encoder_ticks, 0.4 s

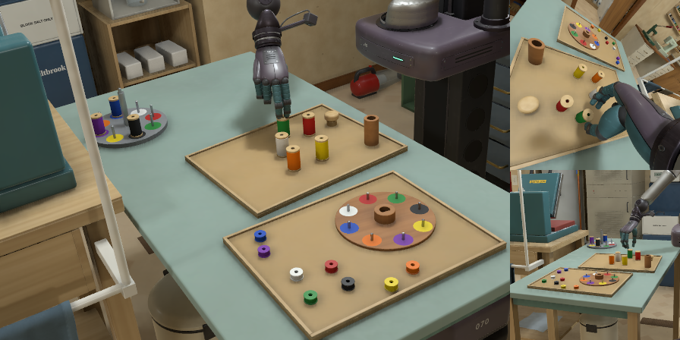R joints 72 50 57 124 -8 24 -83, 397 -25 860, 0 0 -100, 45 89 0, 37, tips 15 21 124, 24 73 125, 6 72 125, -10 40 66, -22 39 60. Torso joints 675. Base. Camera 1058 1156 1501, -38 -77 -51, -87 49 -10
2866,2620,2697,3459,1954,2317,1103,37,15,21,124,24,73,125,6,72,125,-10,40,66,-22,39,60,675,0,0,2048

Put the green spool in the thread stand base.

2840,2658,2657,3455,1934,2281,1095,31,15,26,124,24,68,125,6,68,125,-10,40,65,-22,40,60,675,0,0,2048
